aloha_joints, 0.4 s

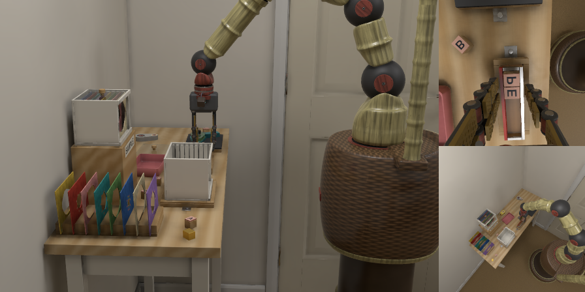R joints 8 19 30 92 0 39 78, 589 -79 68, -1 0 -100, -100 -7 1, 40. Torso joints 244. Camera 351 1686 594, 10 -95 -29, -99 -11 1
[0.141, 0.325, 0.530, 1.602, -0.005, 0.685, 1.364, 0.31, 0.244]

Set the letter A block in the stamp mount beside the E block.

[0.140, 0.289, 0.509, 1.611, -0.005, 0.732, 1.364, 0.31, 0.244]
